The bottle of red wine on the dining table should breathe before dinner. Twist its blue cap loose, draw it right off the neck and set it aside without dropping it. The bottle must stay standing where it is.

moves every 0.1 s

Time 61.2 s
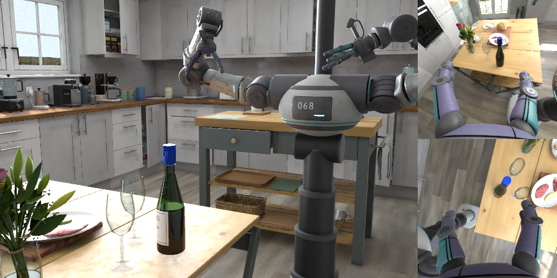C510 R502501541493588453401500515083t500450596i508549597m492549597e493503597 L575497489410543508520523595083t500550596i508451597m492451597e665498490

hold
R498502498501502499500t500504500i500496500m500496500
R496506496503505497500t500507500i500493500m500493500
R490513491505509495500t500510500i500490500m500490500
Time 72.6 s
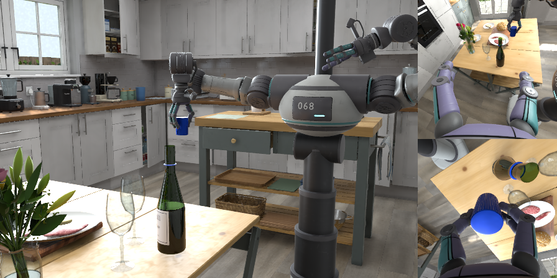C510 R487540540499600499425499433028t500479597i508520597m492519597e490511594 L575497489410543508520523595083t500550596i508451597m492451597e665498490

R514532536
R511540528
R508547518e515523521
R505550511e513514517
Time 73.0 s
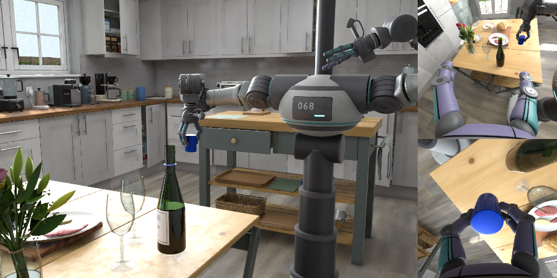C510 R491554552500600499425499433028t500479597i508520597m492519597e496526607 L575497489410543508520523595083t500550596i508451597m492451597e665498490

R502551506e509509511
R500552502e503503503
R500553500e498499497
R500552499
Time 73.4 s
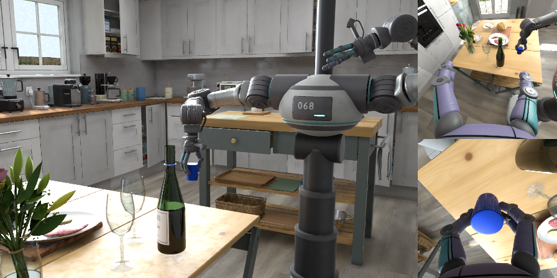C510 R492576554500600500425500433028t500479597i508520597m492519597e498528609 L575497489410543508520523595083t500550596i508451597m492451597e665498490

R500552499
R500552500
R498551501e476473444
R498549501500500500500e481488438 Le499500500
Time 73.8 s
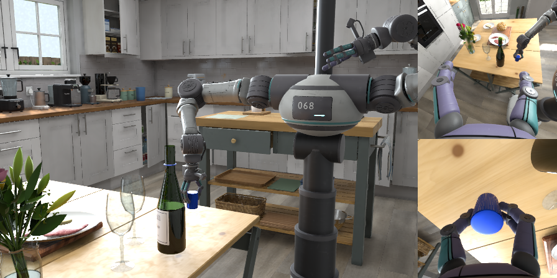C510 R492602555500600500425500434028t500479597i508520597m492519597e489519593 L575497489410543508520523595083t500550596i508451597m492451597e665499490

R501542499
R503533498
R501522499
R500513500
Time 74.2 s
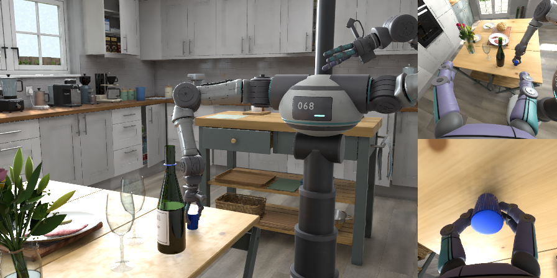C510 R492617554500600500425500434028t500479597i508520597m492519597e487523577 L575497489410543508520523595083t500550596i508451597m492451597e665498490

R500506500
R501502500
R500501500
hold
hold
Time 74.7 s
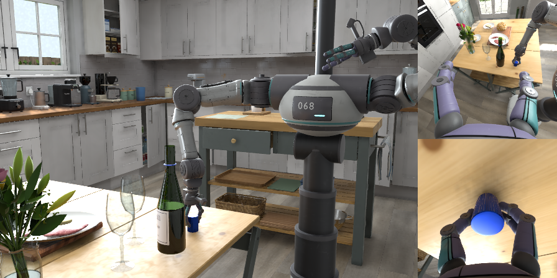C510 R492618554500600500425500434028t500480596i508520597m492519597e487524575 L575497489410543508520523595083t500550596i508451597m492451597e665498490

Rt500506498i500495499m500495499
R500500501t500502500i500498500m500498500
Rt500499500i500501500m500501500
hold
R500500500t500499500i500501500m500501500
R500499500t500499500i500501500m500501500
R500495500t500497500i500503500m500503500
R500489500t500494500i500506500m500507500
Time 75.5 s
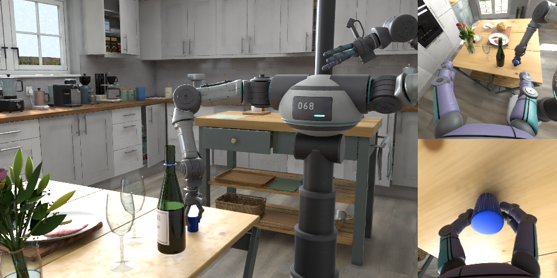C510 R492618554500600500425500434033t500477596i508522597m492521597e487524576 L575497489410543508520523595083t500550596i508451597m492451597e665498490

R501479501499500501500t500491500i500509500m500510500
R502471502499500503500t500490500i500511500m500511500
R504466503497500508500t500491500i500510500m500510500
R507465503496500512500m500507500
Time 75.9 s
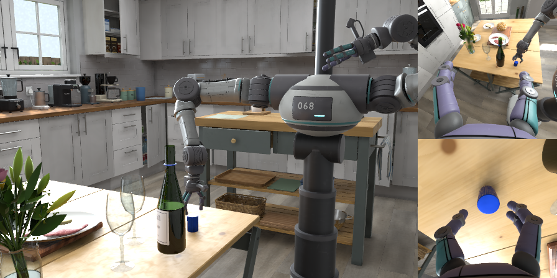C510 R493606555494600498425494434055t500466597i508533597m492532597e488519589 L575497489410543508520523595083t500550596i508451597m492451597e665498490

R509468502495500513500e522521557
R510473502495500511500e525525546
R507481504497500508500e519516529
R505488503499500505500e511509513
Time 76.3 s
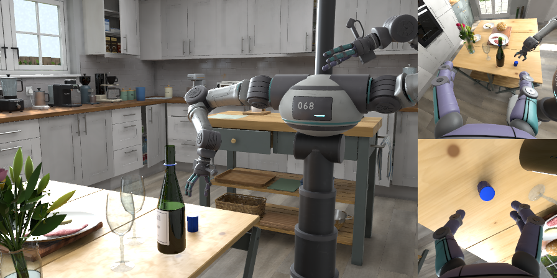C510 R496595556478597491428478434061t500464597i508536597m492536597e497527608 L575497489410543508520523595083t500550596i508451597m492451597e665498490

R502494501500500503500
hold
hold
hold
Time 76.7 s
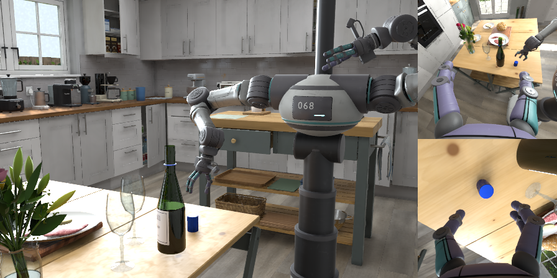C510 R497593556476597490429476434061t500463597i508536597m492536597e498528610 L575497489410543508520523595083t500550596i508451597m492451597e665498490

hold
hold
hold
hold
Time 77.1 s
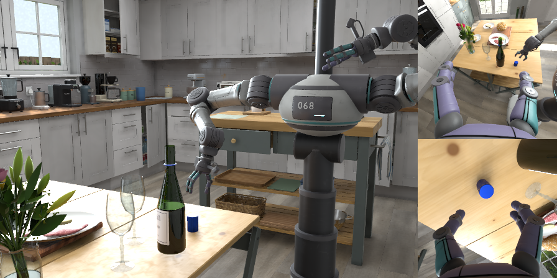C510 R497593556476597491428476434061t500463597i508536597m492536597e498528610 L575497489410543508520523595083t500550596i508451597m492451597e665498490

hold
hold
hold
hold
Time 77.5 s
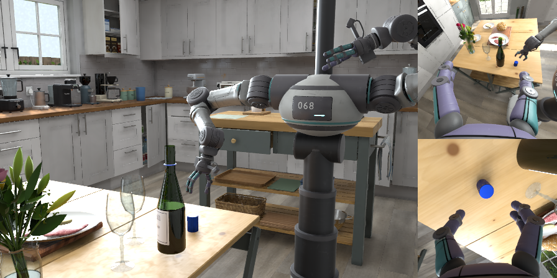C510 R497593556476597491428476434061t500463597i508536597m492536597e498528610 L575497489410543508520523595083t500550596i508451597m492451597e665498490

done
